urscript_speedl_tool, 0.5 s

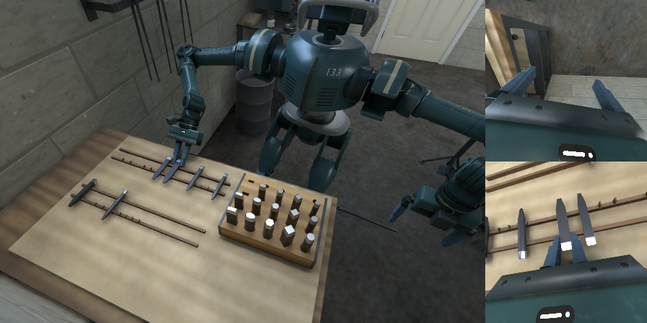R -215 633 572, -26 71 -66, -93 0 36, 19. L 447 550 279, 0 100 0, 85 0 -53, 110. Base. Camera 664, 1 74 67, 100 -1 0

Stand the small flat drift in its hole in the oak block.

speedl(in_tool([0.067, -0.021, -0.061, 0.00, 0.00, -0.26]), a=5) # right
rq_move(255) # right
speedl(in_tool([0.000, 0.000, 0.000, 0.00, 0.00, 0.00]), a=5) # left
rq_move(0) # left
set_base([0.000, 0.000, 0.000])
